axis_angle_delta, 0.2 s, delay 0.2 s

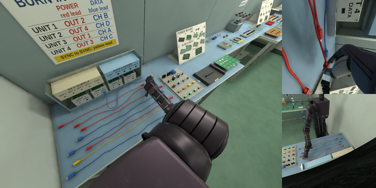R 419 -511 907, -12 -73 -67, 99 -16 0, 0, tips 13 32 104, 13 52 105, 6 36 57, -8 33 50, -17 33 46. Base. Head -45 55. Camera 101 -55 1525, 41 -40 -82, -71 -71 0

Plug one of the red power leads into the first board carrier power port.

position: 2.5 9.2 2.5; rotation: 0.00 0.17 0.98 15.2; thumb: 0.1 1.4 -0.5; index: 0.2 -1.4 -0.5; middle: 0.0 0.0 -0.3; ring: 0.0 0.0 -0.2; little: 0.0 0.0 -0.2
base: 0.0 0.0 0.0
head: 0.1 0.0
